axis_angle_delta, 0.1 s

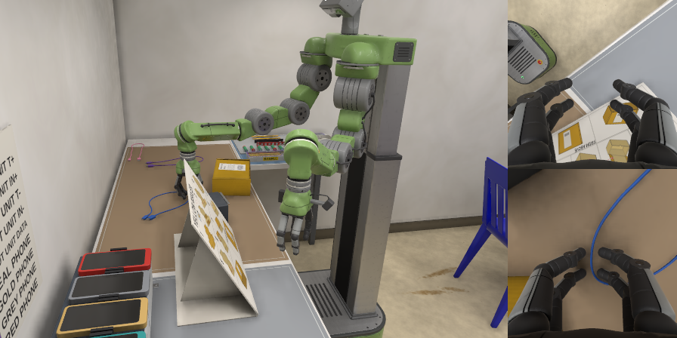R 623 -26 819, 0 0 -100, 99 -17 0, 17, tips 19 -17 147, 18 16 147, -18 14 146, -18 -18 147. L 372 555 935, 0 0 -100, 60 80 0, 59, tips 18 38 146, 18 -38 146, -18 -38 146, -18 38 147. Base. Camera 658 1393 1464, -19 -92 -35, -98 19 3

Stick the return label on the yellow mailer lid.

right position: 0.0 0.0 2.9; rotation: 0.51 -0.64 -0.57 0.1; gripper: 2.1; thumb: 0.0 -0.3 0.0; index: 0.0 0.2 0.0; middle: 0.0 0.3 0.1; ring: 0.0 -0.1 0.0
left position: 0.0 0.0 0.0; rotation: 0.16 -0.98 -0.15 0.1; gripper: 6.0; thumb: 0.0 0.0 0.0; index: 0.0 0.0 0.0; middle: 0.0 0.0 0.0; ring: 0.0 0.0 0.0
